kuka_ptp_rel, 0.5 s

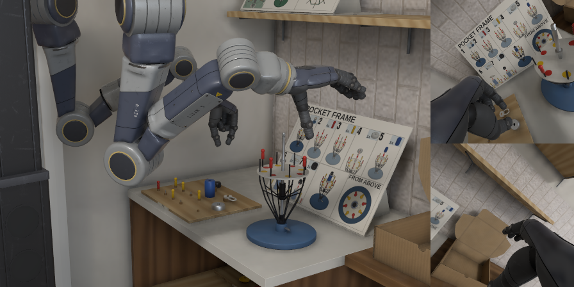R joints -74 15 135 137 45 -78 -46, 380 -359 377, 57 -9 -82, 81 -13 57, 96, tips 15 -12 123, 21 106 124, 4 106 125, -13 107 122, -28 104 102. L joints 20 17 -49 105 -3 -83 28, 478 80 225, 0 -1 -100, -100 5 0, 7, tips 15 -31 124, 15 -62 126, 6 -44 74, -10 -40 66, -21 -39 60. Torso joints 716. Base. Camera -487 -1110 597, 60 76 -24, 78 -62 0

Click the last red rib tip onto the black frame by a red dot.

R: PTP_REL {A1 -0.04, A2 -0.03, A3 -0.10, A4 -0.04, A5 -0.11, A6 0.08, A7 0.07}
L: PTP_REL {A1 17.45, A2 -8.83, A3 9.47, A4 0.36, A5 9.34, A6 7.99, A7 -27.28}
L: GRIP(7.2)
